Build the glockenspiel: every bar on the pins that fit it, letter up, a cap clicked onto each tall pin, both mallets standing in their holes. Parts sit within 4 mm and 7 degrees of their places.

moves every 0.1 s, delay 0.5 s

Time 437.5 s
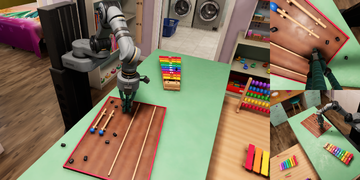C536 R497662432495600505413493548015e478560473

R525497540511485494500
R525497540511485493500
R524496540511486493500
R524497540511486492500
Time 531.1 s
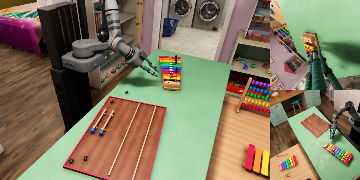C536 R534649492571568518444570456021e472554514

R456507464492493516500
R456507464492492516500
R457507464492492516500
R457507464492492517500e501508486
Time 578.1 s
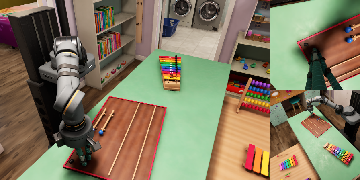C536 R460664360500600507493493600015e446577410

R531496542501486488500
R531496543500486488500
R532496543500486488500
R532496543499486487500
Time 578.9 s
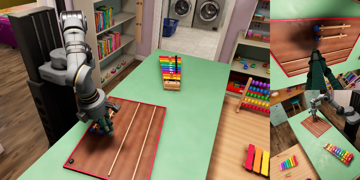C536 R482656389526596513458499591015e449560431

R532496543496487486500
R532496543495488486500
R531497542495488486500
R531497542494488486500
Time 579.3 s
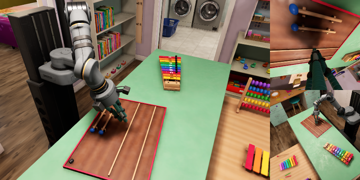C536 R495655408541590517442512580015e451555441

R532497543494489486500
R532496543493490486500
R532497543493490486500
R531497543493490486500
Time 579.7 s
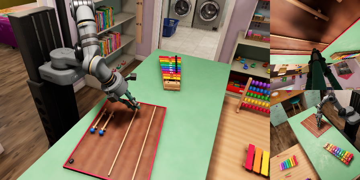C536 R509653426555581520432529567015e454552451

R532497543492490485500
R532497543491491485500
R532497543491492485500
R532497543491493485500
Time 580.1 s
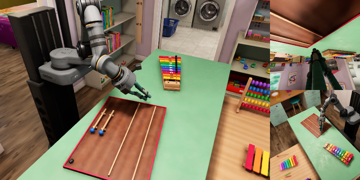C536 R523652445567570523431549552015e459552459

R532497543490493485500
R531497544490493485500
R531496544490494485500
R532496543489495485500
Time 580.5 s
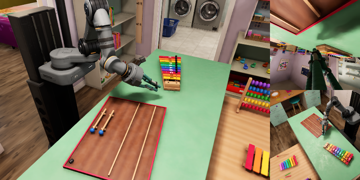C536 R537651463578558525437569536015e466555466

R532497543489496485500
R531497542490496486500
R528498538491497487500
R519503527493498490500
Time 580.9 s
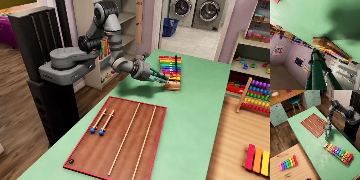C536 R550649481586543527451585519015e474562475

R510507515495499494500
R505505505
hold
R500500500500500500500
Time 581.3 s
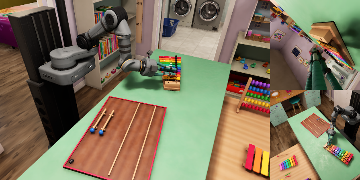C536 R564648499592528527470595502015e484571488

hold
hold
R500500500
hold
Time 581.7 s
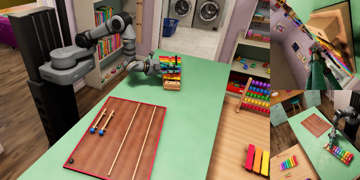C536 R570650507594521527480598494015e489577494

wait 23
R500505501500499500500
R500510502
R500510501
R500508501
R499507500
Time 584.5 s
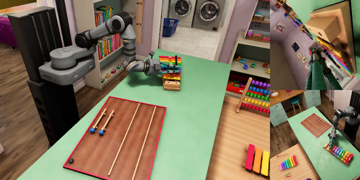C536 R570650507594521527480598494015e489577494

R499508500
R497511499499500502500
R497512500499500504500
R497511500499500504500
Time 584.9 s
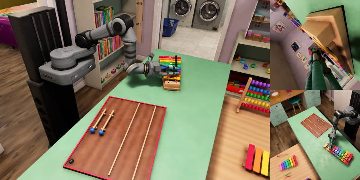C536 R570653508594521528480598494015e490580493

R497510500499500504500
R498505500499500502500
R498500500500500500500
R499499500
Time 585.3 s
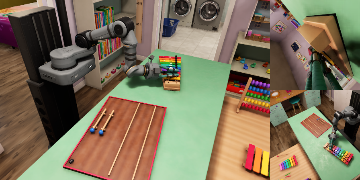C536 R570656508594521528480598494015e491583492

hold
hold
hold
hold
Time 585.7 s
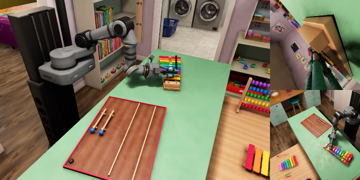C536 R570657508594522527479598493015e491583492

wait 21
R499499500500499500510
R499499500500499500505
R499499500500500500500
hold
R500495500
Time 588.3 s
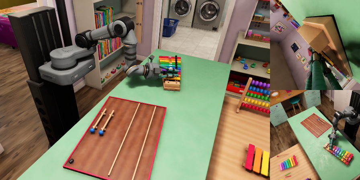C536 R570657508594522527479597493015e491583492

R501487500
R495482492498500501500
R482485478496499504500
R472490465494499507500
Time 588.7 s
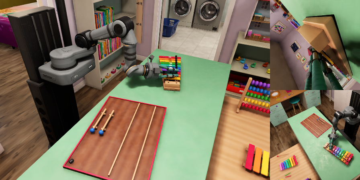C536 R569656508593522528479597493020e491582492

R467496459493498509500
R465500458493498509500
R464503457493498510500
R464503457492497510500
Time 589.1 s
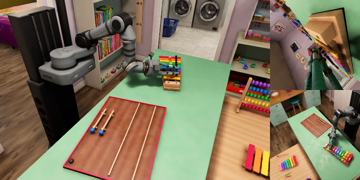C536 R568651505593524527477597491020e489578493

R464503456492497510500
R464503457493497510500
R464503457493497510500
R464503457492497510500
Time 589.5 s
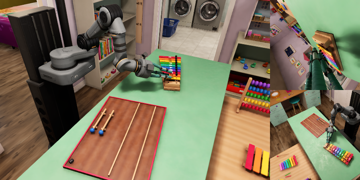C536 R553649489589538526466592481020e477566482

R464503457493497510500
R464502457493497510500
R464502456493497510500
R463503456493496511500
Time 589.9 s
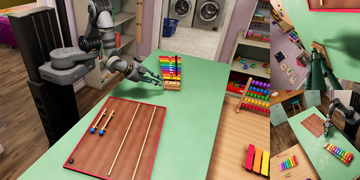C536 R538650471581553524454584470020e467558473

R464503457493496511500
R464503457493496510500
R464503457494496510500
R465503457494496510500
